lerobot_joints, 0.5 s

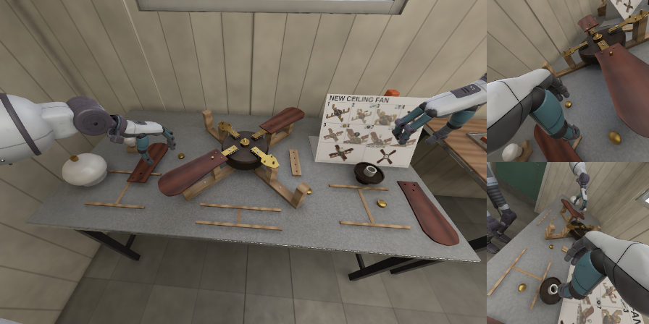R joints 119 67 -88 83 126 -83 -77, 704 -443 272, 1 0 -100, -1 100 0, 60, tips 21 18 153, 33 98 155, 9 99 155. L joints 131 83 -119 115 79 -38 11, 641 413 133, -1 -3 -100, -91 42 -1, 79, tips 21 -8 153, 30 -107 155, 6 -108 154. Torso joints 428. Base. Camera 217 13 619, 66 11 -75, 16 -99 0
{"right_j1.pos": 119.1, "right_j2.pos": 67.5, "right_j3.pos": -88.4, "right_j4.pos": 82.8, "right_j5.pos": 125.8, "right_j6.pos": -83.0, "right_j7.pos": -76.8, "right_grip.pos": 51, "right_thumb_x.pos": 21.3, "right_thumb_y.pos": 17.6, "right_thumb_z.pos": 153.4, "right_index_x.pos": 33.2, "right_index_y.pos": 98.1, "right_index_z.pos": 154.6, "right_middle_x.pos": 9.1, "right_middle_y.pos": 98.6, "right_middle_z.pos": 154.9, "left_j1.pos": 131.2, "left_j2.pos": 82.8, "left_j3.pos": -119.2, "left_j4.pos": 114.6, "left_j5.pos": 79.5, "left_j6.pos": -37.6, "left_j7.pos": 10.7, "left_grip.pos": 66, "left_thumb_x.pos": 21.2, "left_thumb_y.pos": -8.5, "left_thumb_z.pos": 153.4, "left_index_x.pos": 29.9, "left_index_y.pos": -107.0, "left_index_z.pos": 154.8, "left_middle_x.pos": 5.8, "left_middle_y.pos": -107.8, "left_middle_z.pos": 154.1, "t1.pos": 428.2, "forward.pos": 0.0, "left.pos": 0.0, "turn_left.pos": 0.0}

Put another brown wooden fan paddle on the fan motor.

{"right_j1.pos": 119.0, "right_j2.pos": 67.4, "right_j3.pos": -88.4, "right_j4.pos": 82.7, "right_j5.pos": 125.8, "right_j6.pos": -83.0, "right_j7.pos": -76.8, "right_grip.pos": 51, "right_thumb_x.pos": 21.6, "right_thumb_y.pos": 17.4, "right_thumb_z.pos": 153.5, "right_index_x.pos": 33.2, "right_index_y.pos": 98.2, "right_index_z.pos": 154.6, "right_middle_x.pos": 9.1, "right_middle_y.pos": 98.6, "right_middle_z.pos": 154.9, "left_j1.pos": 120.9, "left_j2.pos": 79.1, "left_j3.pos": -111.1, "left_j4.pos": 97.1, "left_j5.pos": 119.3, "left_j6.pos": -43.7, "left_j7.pos": -49.0, "left_grip.pos": 66, "left_thumb_x.pos": 21.4, "left_thumb_y.pos": -8.2, "left_thumb_z.pos": 153.3, "left_index_x.pos": 29.8, "left_index_y.pos": -107.7, "left_index_z.pos": 154.8, "left_middle_x.pos": 5.8, "left_middle_y.pos": -107.8, "left_middle_z.pos": 154.0, "t1.pos": 428.6, "forward.pos": -0.1, "left.pos": 0.0, "turn_left.pos": 0.0}
